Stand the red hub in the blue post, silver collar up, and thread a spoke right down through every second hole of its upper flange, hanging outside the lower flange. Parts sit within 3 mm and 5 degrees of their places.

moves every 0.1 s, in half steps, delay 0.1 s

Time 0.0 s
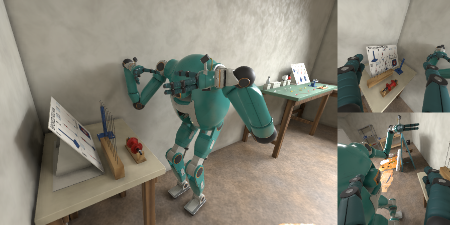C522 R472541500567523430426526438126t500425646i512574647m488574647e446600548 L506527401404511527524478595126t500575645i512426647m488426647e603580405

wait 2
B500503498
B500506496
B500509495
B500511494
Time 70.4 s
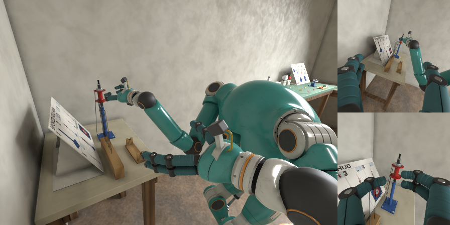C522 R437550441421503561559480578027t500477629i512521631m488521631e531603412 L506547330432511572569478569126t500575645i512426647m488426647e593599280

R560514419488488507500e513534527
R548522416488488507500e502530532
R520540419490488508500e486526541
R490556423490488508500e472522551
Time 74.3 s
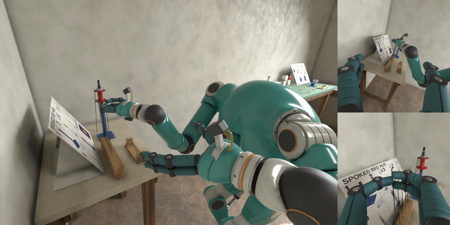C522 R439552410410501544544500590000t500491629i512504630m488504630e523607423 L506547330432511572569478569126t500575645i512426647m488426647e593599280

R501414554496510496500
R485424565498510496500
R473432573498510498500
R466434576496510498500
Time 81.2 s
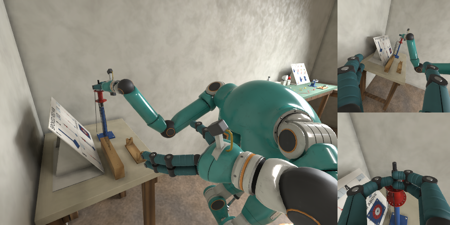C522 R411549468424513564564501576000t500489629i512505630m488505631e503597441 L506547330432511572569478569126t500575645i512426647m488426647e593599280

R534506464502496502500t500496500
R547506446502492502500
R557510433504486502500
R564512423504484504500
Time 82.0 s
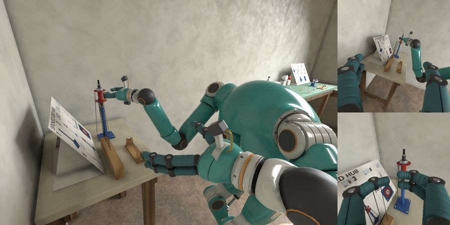C522 R432552443414508551551500586014t500484629i512514630m488515631e519610431 L506547330432511572569478569126t500575645i512426647m488426647e593599280

R548530414504484504500e557532485
R528542411504482506500e550530494
R504550420504482504500e538526506
R483554435504486504500
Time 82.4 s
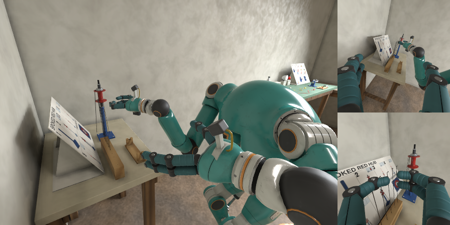C522 R443558425408503539539500592014t500484629i512514630m488515631e531617428 L506547330432511572569478569126t500575645i512426647m488426647e593599280

R470540459502490502500
R463526482502494500500
R466510498
R472504507500498500500
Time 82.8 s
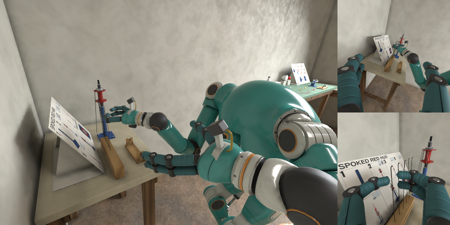C522 R438567415405501532532499595014t500484629i512514630m488515631e533619430 L506547330432511572569478569126t500575645i512426647m488426647e593599280

R484500505
hold
hold
hold
Rt500506500i500496500m500495500
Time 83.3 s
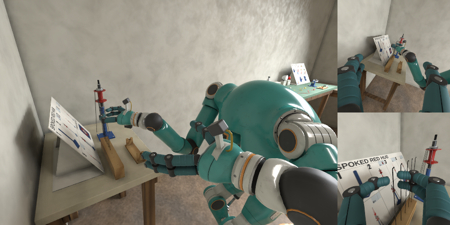C522 R434567416405501531531499595014t500484629i512514630m488515631e531618431 L506547330432511572569478569126t500575645i512426647m488426647e593599280

hold
Ri500496500m500495500
Rt500503500i500495500m500495500
Rt500503500m500495500
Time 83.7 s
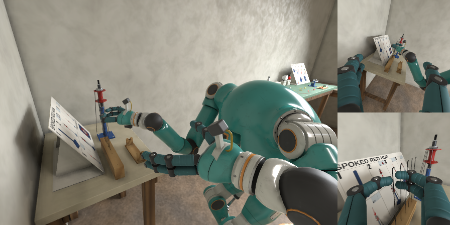C522 R434568416405501531531499595003t500489629i512510630m488510631e531618431 L506547330432511572569478569126t500575645i512426647m488426647e593599280

Rt500503500i500495500m500495500
Rt500504500i500496500
Rt500500499i500499500m500499499
Rt500502498i500499499m500497498
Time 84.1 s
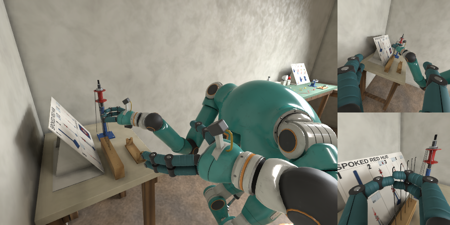C522 R434568416405501531531499595000t500492630i512506631m488505631e531618431 L506547330432511572569478569126t500575645i512426647m488426647e593599280

Rt500503497i500498498
hold
R502494500t500503499
R504484502498500502500t500502499i500499499
R506464502496500502500m500498499
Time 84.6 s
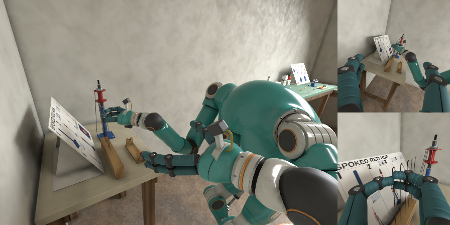C522 R434567416405501531531498595000t500492629i512505630m488505630e531618431 L506547330432511572569478569126t500575645i512426647m488426647e593599280

R504440500
R504422504t500501499e465462480
R507412512500498500500i500499500m500498500e459458482
R507408526500494498500m500499500e459456484
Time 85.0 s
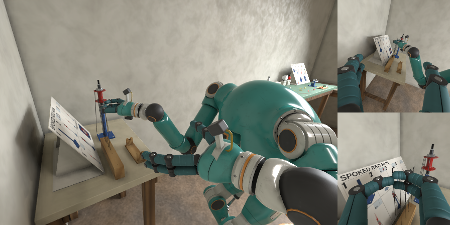C522 R435555416405501531531500595000t500492629i512505630m488505630e526613427 L506547330432511572569478569126t500575645i512426647m488426647e593599280

R506408542498490496500e454452490
R495410558498488496500e446446499
R479418567498488496500e439442511
R467424572498486496500e435438521
